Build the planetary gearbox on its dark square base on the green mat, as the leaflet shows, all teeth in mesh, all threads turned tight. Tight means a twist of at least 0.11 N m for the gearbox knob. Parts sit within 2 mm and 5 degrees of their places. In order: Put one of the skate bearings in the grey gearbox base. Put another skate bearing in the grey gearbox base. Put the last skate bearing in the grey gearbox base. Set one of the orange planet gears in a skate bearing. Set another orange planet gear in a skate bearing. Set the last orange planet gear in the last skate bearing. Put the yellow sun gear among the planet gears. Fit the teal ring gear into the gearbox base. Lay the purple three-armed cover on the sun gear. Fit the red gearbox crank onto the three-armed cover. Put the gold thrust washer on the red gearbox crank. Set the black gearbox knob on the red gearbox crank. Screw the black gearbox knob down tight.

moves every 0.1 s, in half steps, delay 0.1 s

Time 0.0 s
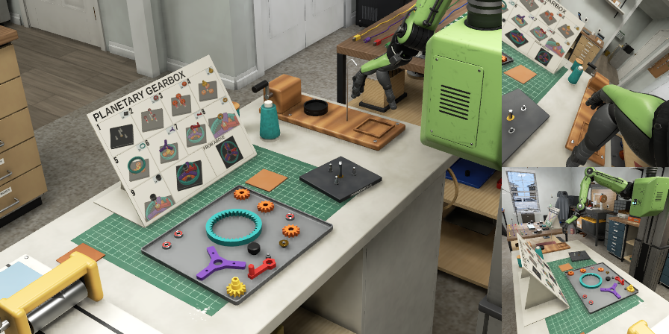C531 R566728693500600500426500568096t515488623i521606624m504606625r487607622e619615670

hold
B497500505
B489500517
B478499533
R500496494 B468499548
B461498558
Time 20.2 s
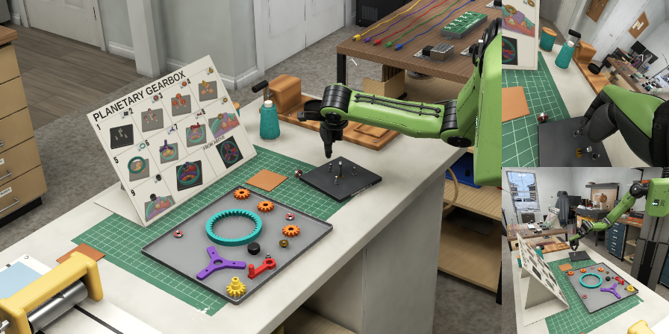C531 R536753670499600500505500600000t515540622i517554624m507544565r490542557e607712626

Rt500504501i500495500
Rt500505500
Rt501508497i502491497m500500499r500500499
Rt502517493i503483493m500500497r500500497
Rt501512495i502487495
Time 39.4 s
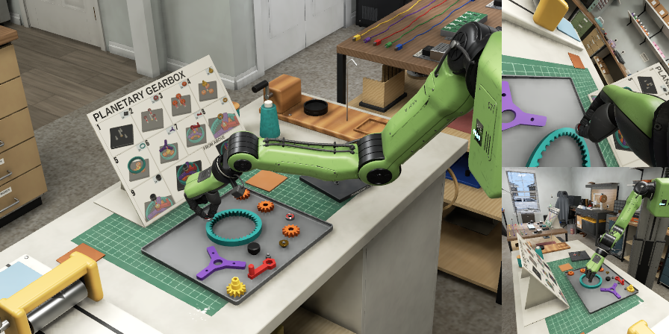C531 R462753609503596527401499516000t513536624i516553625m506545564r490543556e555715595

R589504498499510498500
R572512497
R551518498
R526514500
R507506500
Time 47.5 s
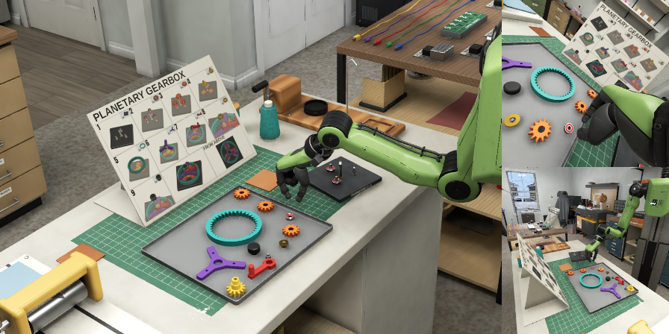C531 R510755624500600500415500553005t515533624i516561625m507543574r490540566e599727594

R499512497
hold
hold
hold
R495512497500498500500
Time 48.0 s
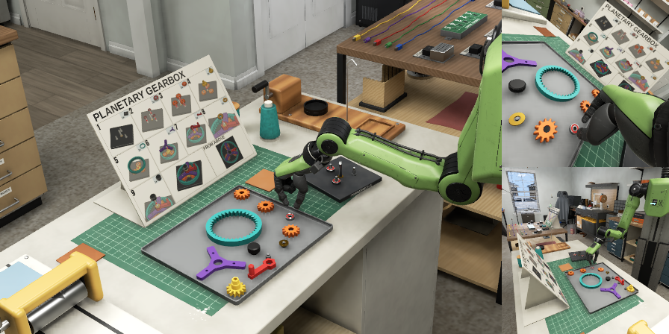C531 R509758623500600500414500552005t515533624i516561625m507543574r490540566e599727592

R490524496500496500500
R492528497
R496526500
R500522500
R501514498500498500500
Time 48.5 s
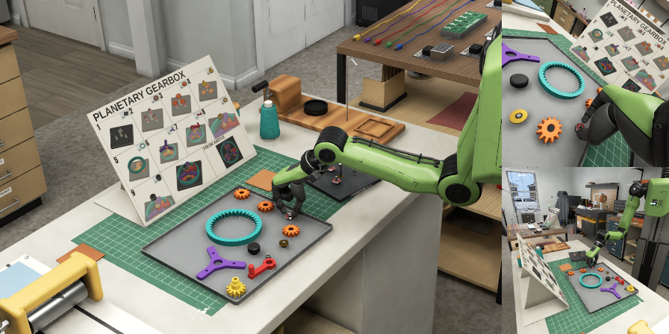C531 R508764623500600500413500550005t515533624i516561625m507543574r490540566e599727591

R501508498
R500506500500500500500
Rt500500501
hold
Rt500503500i500497499
R502506501t501507498i501493498m500500499r500501499
Rm500500497r500501498
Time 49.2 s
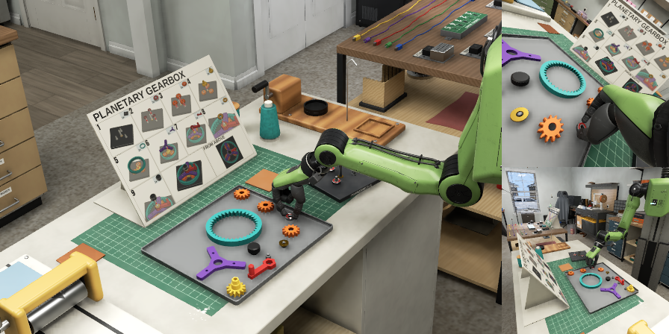C531 R508765623499600500413500549004t515533625i516560625m507543574r490540566e599727591

Rt501506498i501494498r500500497
Rt501506499i501495499m500500497r500500497
Rt501505498i501494498m500500497
Rt501507498i501493498r500501498
Rt500508497i501492497m500500498r500501498
R502506501
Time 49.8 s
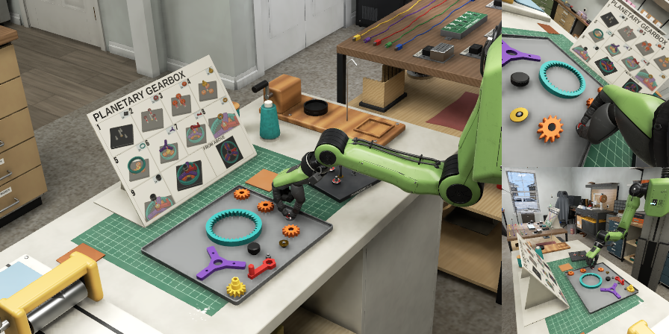C531 R508765623499600500413499549000t515536623i516556624m507544569r490541561e599727591

R502504501t501510497i502490497m500500498r500500498
R502502501t501511496i502489496r500500498
Rt501512496i502488496m500501498
R501500498t501514495i502487494m500501498r500501499
R501498498
R500496500t502516494i503485493m500500498r500501499
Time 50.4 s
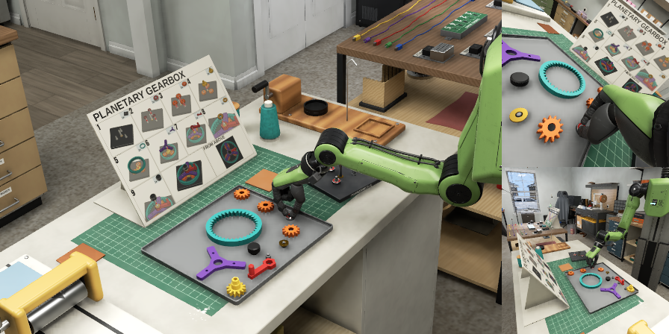C531 R508765623500600500413500550000t515536623i516556625m507545566r490542558e599727591

R500494500
R500488500t502518493i503484493m500500498r500500498
R500484500
R500478500500502500500t501511496i500490496r500501498
R501472503
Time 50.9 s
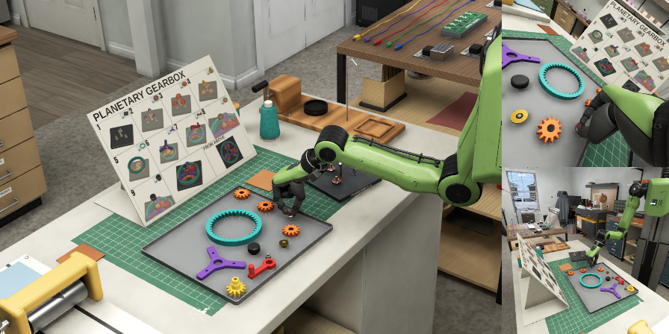C531 R508762623500600500413500550000t515536623i519555624m507545563r490543556e599727591

R504462505500504500500
R511454509500508500500
R526454526500516500500
R544460542500524500500t501508497i501493497m500500499
R555474552498530499500t500506498i500495498
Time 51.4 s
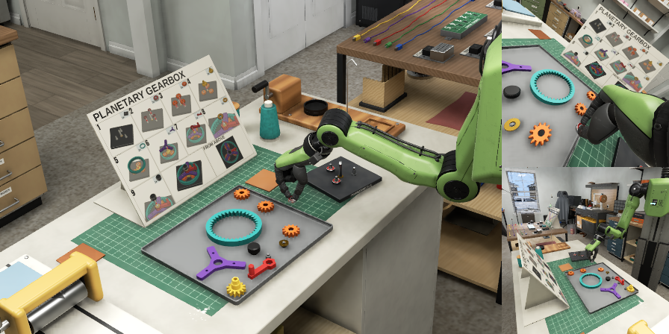C531 R511752626499600500417499556000t515536623i517556624m507545563r490544555e599726595

R559486556498534499500t501507498i501494498
R560494559500534500500t501506498
R558498558501534498500i501494498
R556500554501534498500
R552500552500536500500
